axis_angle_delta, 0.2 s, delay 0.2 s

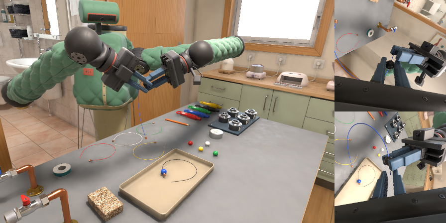R 770 377 289, -45 68 -58, -20 55 81, 13. L 738 380 289, 41 -81 -43, 44 -23 87, 19. Camera 1426 464 459, -94 -3 -35, -4 100 4

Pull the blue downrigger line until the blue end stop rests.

right position: -0.2 0.3 -0.3; rotation: 0.41 -0.64 -0.65 0.1
left position: 0.0 0.1 0.0; gripper: 0.0
